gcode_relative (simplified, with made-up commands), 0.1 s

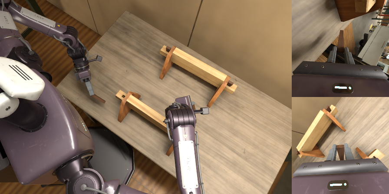R 543 -160 1052, 60 8 -80, -30 -90 -32, 23. L 220 193 917, -19 -72 -67, -15 -65 74, 23. Base. Camera 220 -295 2017, 18 28 -94, 84 -54 0

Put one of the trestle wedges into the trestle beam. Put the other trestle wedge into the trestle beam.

T1 G91 G1 X-3.0 Y-7.2 Z6.6 A-2.2 B-2.3 C2.7 S0.0
T2 G91 G1 X6.4 Y-1.2 Z6.3 A2.0 B3.4 C-1.2 S0.4
